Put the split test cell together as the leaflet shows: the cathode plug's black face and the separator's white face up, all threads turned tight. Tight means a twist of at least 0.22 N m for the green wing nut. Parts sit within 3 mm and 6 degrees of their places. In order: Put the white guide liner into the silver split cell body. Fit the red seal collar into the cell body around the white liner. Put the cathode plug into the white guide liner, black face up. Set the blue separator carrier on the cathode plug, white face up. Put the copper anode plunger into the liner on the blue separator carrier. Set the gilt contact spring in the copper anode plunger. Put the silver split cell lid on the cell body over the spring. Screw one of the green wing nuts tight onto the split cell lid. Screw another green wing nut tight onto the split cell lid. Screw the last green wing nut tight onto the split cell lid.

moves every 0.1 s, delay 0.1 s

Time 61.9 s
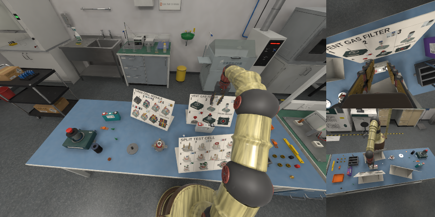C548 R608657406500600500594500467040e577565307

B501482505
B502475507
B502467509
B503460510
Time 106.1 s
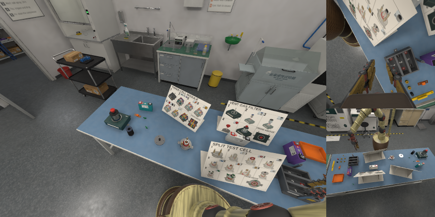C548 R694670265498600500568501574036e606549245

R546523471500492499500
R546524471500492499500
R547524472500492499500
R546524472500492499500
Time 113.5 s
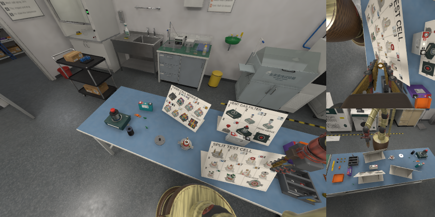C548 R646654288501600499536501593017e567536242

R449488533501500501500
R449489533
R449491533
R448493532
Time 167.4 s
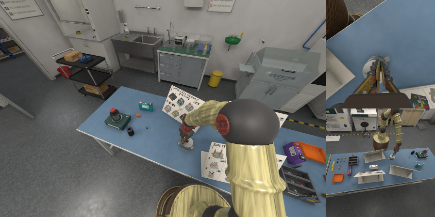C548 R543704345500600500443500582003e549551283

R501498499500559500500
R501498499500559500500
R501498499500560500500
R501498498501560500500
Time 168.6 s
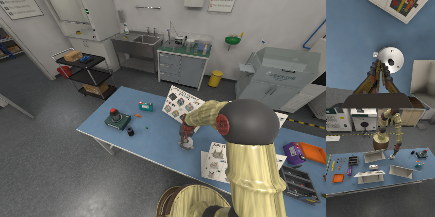C548 R543704345500600500596499472003e549551282

R500498498500559500500
R500498498500559500500
R499498498500560500500
R499498498501548501500
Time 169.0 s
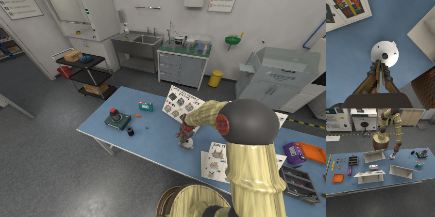C548 R543704345500600500546499411003e549551282

R499498498501527501500
hold
hold
hold
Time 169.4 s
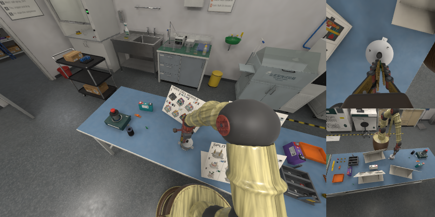C548 R543704345500600501505501400005e549551282

R499498498499502500510
R499498498500502500506
hold
R500498498500501501500
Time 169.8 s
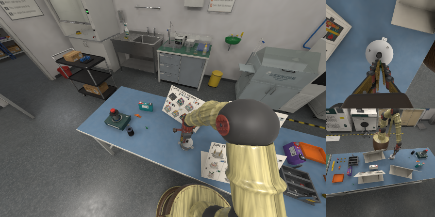C548 R543704345500600500505500400008e549551282

hold
hold
hold
hold
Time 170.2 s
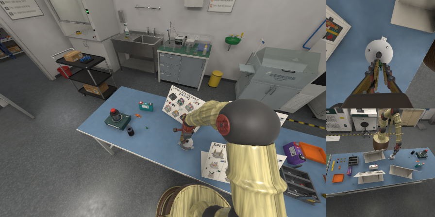C548 R543704345500600500504500400012e549551282

hold
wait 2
R500488499500501500516
R498478500500502500500
R489467506501505500500
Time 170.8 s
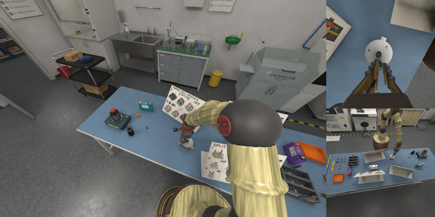C548 R543702345500600500503500400012e549550281

R478467510500508500500
R465472519500511500500
R457481524500512500500
R452491526500512500500
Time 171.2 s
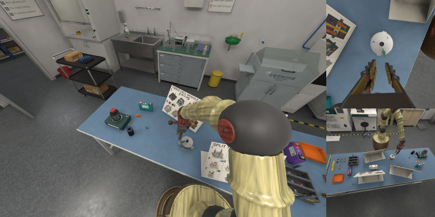C548 R533690351500600500491500400028e546547278

R452498526500512501500
R452505526500512501500
R453508526500512501500
R453511525501511501500
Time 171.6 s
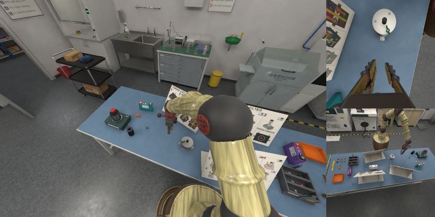C548 R513691362501600499475500403028e538551285

R453511525501512501500
R453512525501512501500
R453514526501512501500
R454515526501511501500
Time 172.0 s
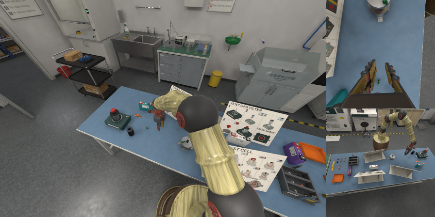C548 R494696372501600499459500409028e528560295

R454516526501512501500
R455518525501512501500
R457521524501512501500
R463526520501511501500
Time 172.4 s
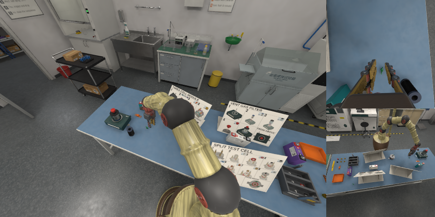C548 R476703382501600499445500417028e517572305

R470530516501510501500
R482527510501508501500
R492520505502505501500
R499509501
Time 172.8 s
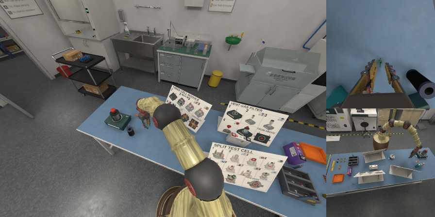C548 R465715388501600499434500425028e509585312

R502502498501501501500
hold
R501498499
hold
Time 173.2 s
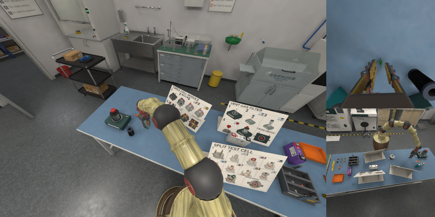C548 R465716389500600500433500425028e508587313

R501503499500501500500
R502508498500503500500
R502513497500504500500
R502513498
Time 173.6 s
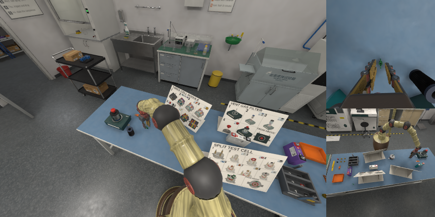C548 R465719388500600500431500427028e508588313

R501509498
hold
R501499499
R501498499
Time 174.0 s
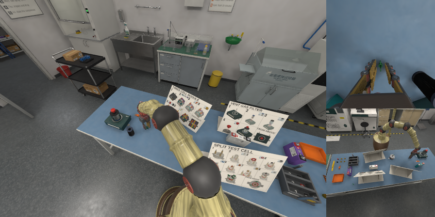C548 R465723388500600500430500428028e508591314

R501498499500500500472
hold
hold
hold
hold
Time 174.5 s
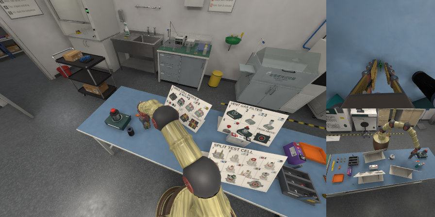C548 R465723388500600500430500428020e508591314

hold
R501499498
hold
hold
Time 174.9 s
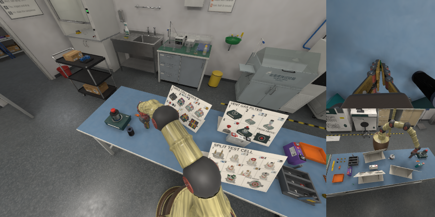C548 R465723388500600500430500428003e508591314

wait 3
R503489497500499500500
R508478495500498500500
R518465491501497501500
R530461484500496500500
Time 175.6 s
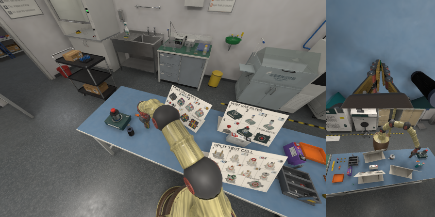C548 R466719387500600500431500427003e509587312

R540463479500496500500
R545468476499495500500
R548475475499495499500
R548477475499495499500
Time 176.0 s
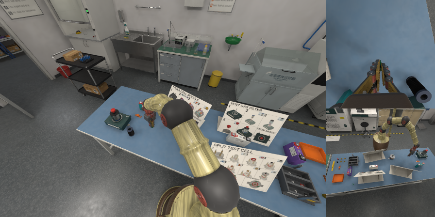C548 R480706381499600501436500423003e518572305

R549479474499495499500
R550479474499495499500
R551480474499495499500
R551481473499496499500
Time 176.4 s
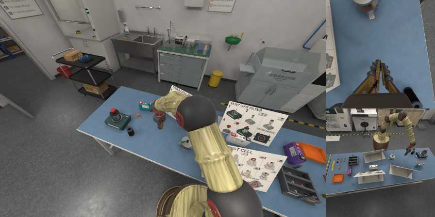C548 R499698371499600501441500419003e529560295

R550481474499496499500
R550482474499495499500
R551483473499495499500
R552485473499495499500
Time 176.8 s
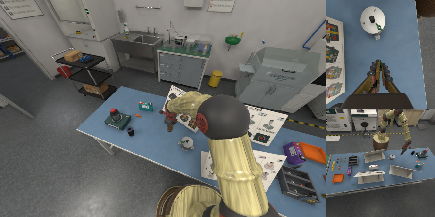C548 R519691361499600500446500416003e540551285

R552487473500495499500
R552490473500495499500
R552496473499495499500
R552503473499496499500
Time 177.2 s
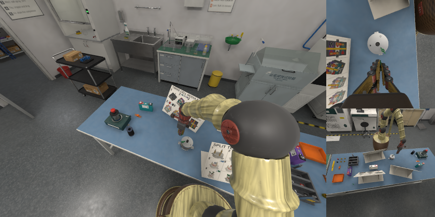C548 R539686351499600501452501412003e549545274

R547514476499496499500
R539522480500496499500
R525524487500496499500
R513520493
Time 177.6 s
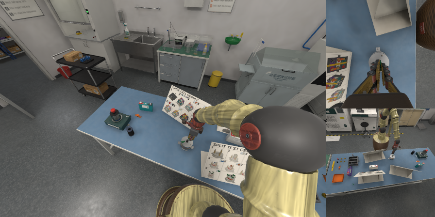C548 R557691342499600500458500409003e555544271

R505511498500499499500
hold
hold
hold
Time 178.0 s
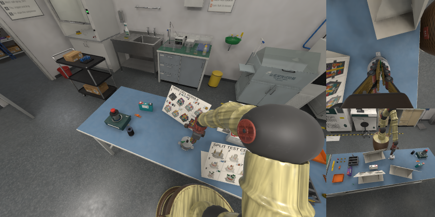C548 R560697340500600500460500409003e556547274

hold
R498501499
R495504498
R494505498
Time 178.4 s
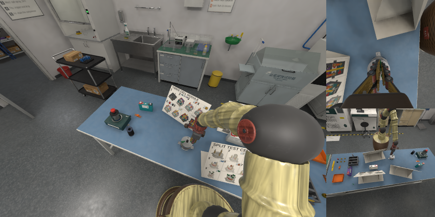C548 R560697341500600500460500409003e556547274

R496505498
R499504498
R500504498
R501502499
